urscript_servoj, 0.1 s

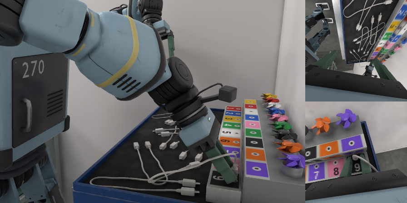R joints 110 33 -123 93 -120 51 -99, 601 -207 50, 58 -4 -81, -7 -100 0, 24. L joints 124 69 -102 128 -68 65 -46, 358 209 217, 19 -48 -86, 95 -15 29, 110. Torso joints 518. Base. Camera 575 -730 310, -22 94 -24, 97 23 0
servoj([1.9129, 0.5682, -2.1396, 1.6163, -2.0858, 0.8886, -1.7330]) # right
rq_move(199) # right
servoj([2.1659, 1.2117, -1.7718, 2.2346, -1.1941, 1.1314, -0.7943]) # left
rq_move(0) # left
set_torso([0.518])
set_base([0.000, 0.000, 0.0000])

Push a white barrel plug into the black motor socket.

servoj([1.9108, 0.5644, -2.1396, 1.6140, -2.0855, 0.8899, -1.7314]) # right
rq_move(195) # right
servoj([2.1640, 1.2105, -1.7731, 2.2327, -1.1940, 1.1310, -0.7957]) # left
set_base([0.000, 0.000, 0.0001])
